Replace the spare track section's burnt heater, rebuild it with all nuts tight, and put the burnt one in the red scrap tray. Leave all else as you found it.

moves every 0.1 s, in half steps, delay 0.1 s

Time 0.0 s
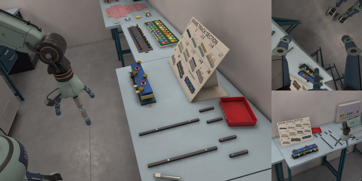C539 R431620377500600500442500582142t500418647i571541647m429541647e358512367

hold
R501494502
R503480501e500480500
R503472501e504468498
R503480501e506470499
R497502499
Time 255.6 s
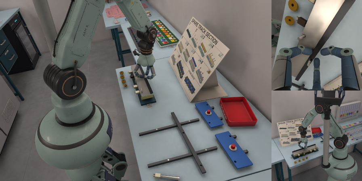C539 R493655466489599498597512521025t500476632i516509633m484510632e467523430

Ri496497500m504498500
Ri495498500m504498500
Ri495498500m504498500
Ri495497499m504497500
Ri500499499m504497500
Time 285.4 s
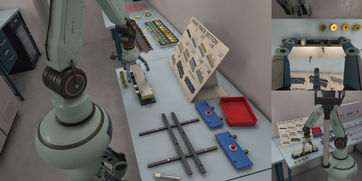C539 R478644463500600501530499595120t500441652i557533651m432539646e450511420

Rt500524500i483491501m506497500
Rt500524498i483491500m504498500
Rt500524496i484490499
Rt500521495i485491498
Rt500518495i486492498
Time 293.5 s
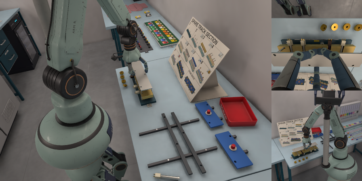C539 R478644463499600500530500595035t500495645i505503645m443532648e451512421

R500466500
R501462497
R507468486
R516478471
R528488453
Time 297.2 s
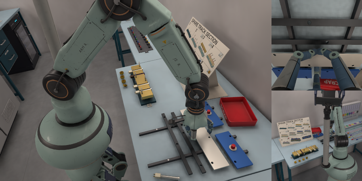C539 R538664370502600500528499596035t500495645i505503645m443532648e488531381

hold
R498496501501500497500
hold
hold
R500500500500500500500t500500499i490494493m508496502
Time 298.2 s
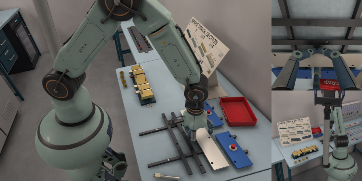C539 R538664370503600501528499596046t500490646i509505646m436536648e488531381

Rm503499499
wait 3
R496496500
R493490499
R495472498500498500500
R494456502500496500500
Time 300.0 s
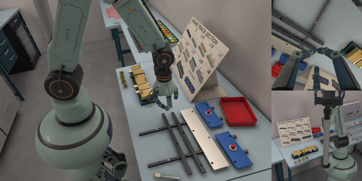C539 R511646403502600500461501592045t500490646i509505646m439535647e462511398

R458478596501440502500
R458478596501438502500
R457478597501438502500
R454480596501440502500
R451484595501440502500
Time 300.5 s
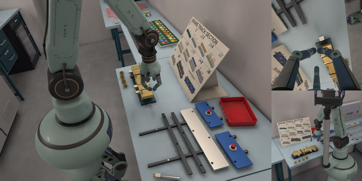C539 R498640429501600500417501555045t500490646i509505646m439535647e452508405

R449486596502442504500
R448490598502442504500
R449496596501446502500
R452506597501450502500
R455514598501454502500
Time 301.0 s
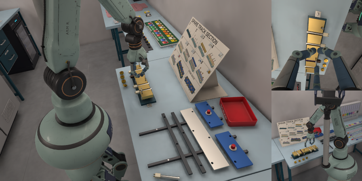C539 R484638455500600499400500505045t500490646i509505646m439535647e449509413

R460520591503462503500
R465524582503470503500
R475524565503478501500
R485520546503486501500
R491510525501492502500
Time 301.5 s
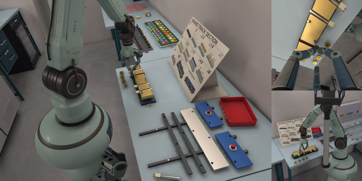C539 R475644474499600500402499479045t500490646i509505646m439535647e451514427

R499502507500498500500
R500500500
hold
Rt500489500i509505500m509495500
Rt500487499m520489502
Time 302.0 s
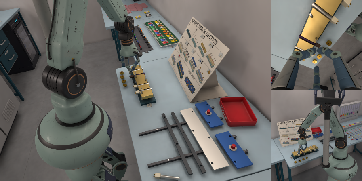C539 R475644475499600500402499478046t500488647i510506646m440534647e451514427

Rt500478504i510505500m520489502
Rt500471505m518490501
Rt500471503m516490500
Rt500470499m516491499
Rt500473497m515491498
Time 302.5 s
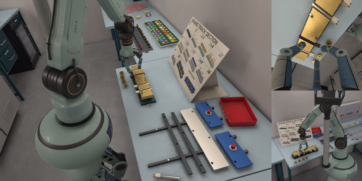C539 R475644475499600500402499478059t500447650i520511646m468518648e451514427

Rt500480497m512493498
Rt500487498
Rt500491499
Rt500492499
Rt500492498
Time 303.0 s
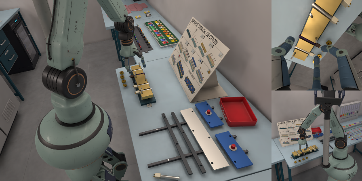C539 R475644475499600500402499478066t500423647i520511646m480512646e451514427

Rt500492498
Rt500492498
Rt500493498
Rt500495498
hold
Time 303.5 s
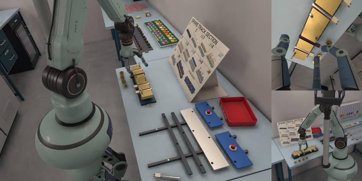C539 R475644475499600500402499478074t500411644i520511646m480512646e451514427

hold
hold
R500522500
R503542501
R503548501502500499500
R500544500
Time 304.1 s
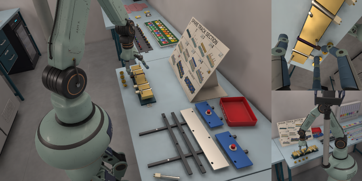C539 R475651475500600500402500478075t500410643i520511646m480512646e454517432

R499534498
R500524500
R500512500
hold
hold
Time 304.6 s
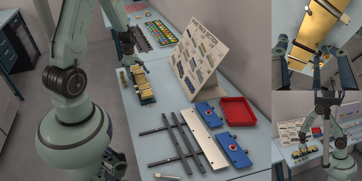C539 R475657475500600500402500478075t500410643i520511646m480512646e456520435

hold
Ri488494498m510494499
Ri485492494m515491494
Ri484491493m516491493
Ri484491490m517491489
Ri482493489m518493489
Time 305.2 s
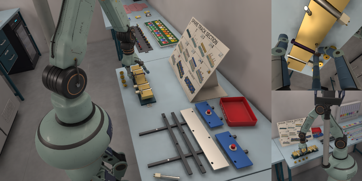C539 R475657475500600500402500478062t500410643i512504644m487504644e456520435

Rm518495490
Ri483496490
hold
hold
R501498502
R498496501
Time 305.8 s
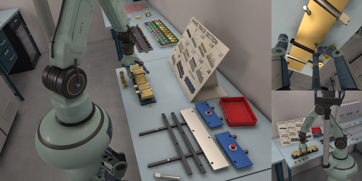C539 R475657475500600500402500478061t500410643i511503643m487504644e456520435

R498492501
R500488500
R500482500
R500476500
R502470499500502500500
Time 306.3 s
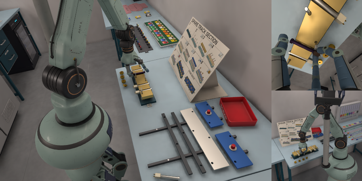C539 R474653475500600501402500478061t500410643i511502643m487503644e454518433

R503462497500506500500
R508448492500510500500
R513438486500514500500
R525442472500518500500
R538456458498522501500
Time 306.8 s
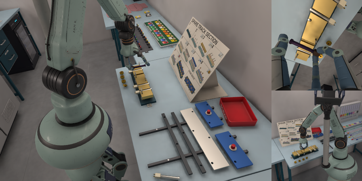C539 R478639471500600501401500489061t500410643i511502643m487503644e449511422

R554474444498526501500
R565490433500530500500
R569506427500534500500
R573512426497538499500
R577516426497542499500
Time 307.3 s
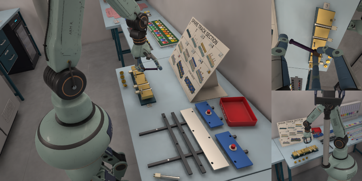C539 R495637454499600501402499519061t500410643i511502643m487503644e453510414

R580516427499542498500
R579512429499544498500
R579508429497546499500
R579508431497546499500
R584506432499546498500
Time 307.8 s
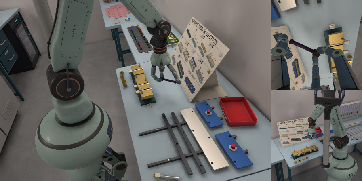C539 R517640434500600501419499558061t500410643i511502643m487503644e464514409

R585506433499546498500
R585506435497546499500
R587506439497546499500
R588506441499544498500
R591508444499544498500
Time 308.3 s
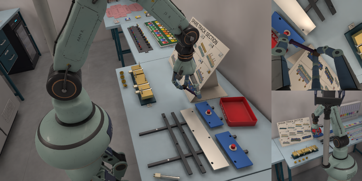C539 R542641417500600501451499587061t500410643i511502643m487503644e478522403

R592510450499542498500
R596512459499540498500
R599514467499536498500
R601518477499534498500
R603522487500532500500
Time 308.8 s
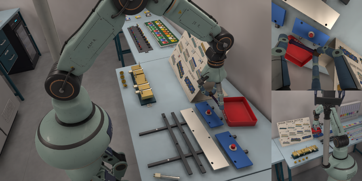C539 R569645407500600500487500599061t500410643i511502643m487503644e495538400

R595522494500528500500
R589520499499522498500
R569516503498516496500
R550512505499510498500
R526504504
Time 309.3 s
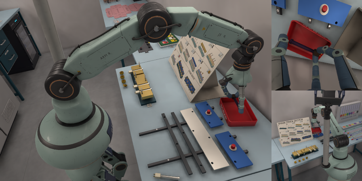C539 R590649407499600500506500600061t500410643i511502643m487503644e508560400

hold
hold
R500500500499502498500
hold
hold
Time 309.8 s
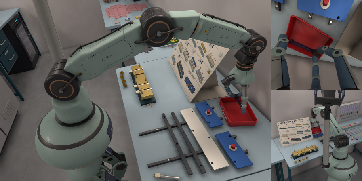C539 R591649407500600500507500600061t500410643i511502643m487503644e509561400

hold
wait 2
R503520501500498500500t500498499i489498495m511498495
R503540503
R502544504503500501500
R501538502i489499495
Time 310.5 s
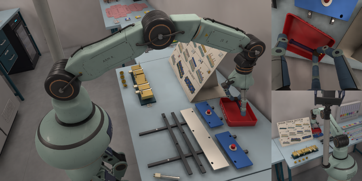C539 R591656407500600500506500600062t500408643i512502643m487502644e510565400

R500534500
R500530500
R500528500
R500526500
R500514500
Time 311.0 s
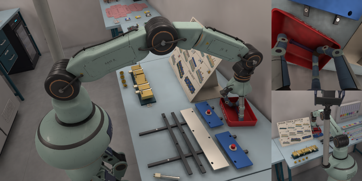C539 R591665407500600501506499600062t500408642i512502643m487502644e512569400

hold
R500500500
hold
Ri504502500m496502500
hold
Ri504502500
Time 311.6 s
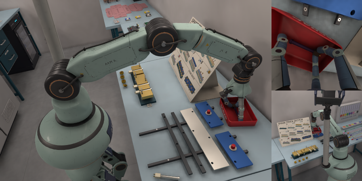C539 R591665407500600501506499600066t500408642i514503643m484504644e512569400

Ri504503499m496503499
Ri504503499m496503499
Ri505505501m497504501
Ri502504503m499503502
Ri499503502m502502502
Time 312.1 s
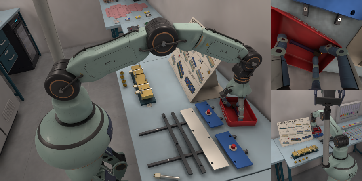C539 R591665407500600501506499600074t500408642i520508643m480508644e512569400

Ri498501502m503502502
Ri499501502m505503501
Rm505504501
Rm504504501
Ri502502501m499503502
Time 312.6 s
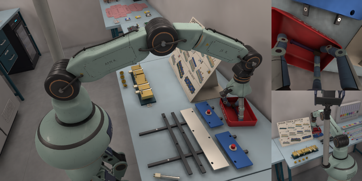C539 R591665407500600501506499600071t500408642i518509646m486511646e512569400

R500504500m495502502
Ri503503502m490500503
Rm489498502
Ri504502502m489497502
Ri503502501m490497501
hold
